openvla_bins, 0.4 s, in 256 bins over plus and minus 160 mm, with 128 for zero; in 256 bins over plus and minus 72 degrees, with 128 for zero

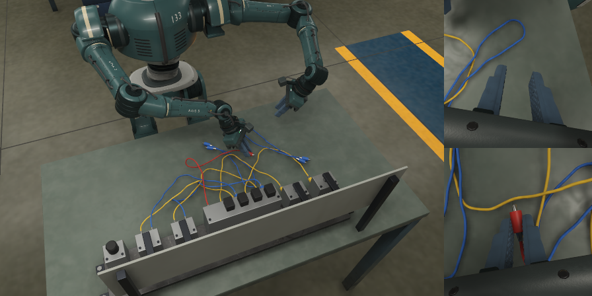R 95 14 1279, 47 68 56, -37 73 -58, 12. L 214 -143 1291, -48 49 73, 14 -78 62, 28. Base. Camera 1056, 0 -62 -78

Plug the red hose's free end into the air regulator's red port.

106 122 71 128 134 135 1 128 128 128 128 128 128 65 128 128 128
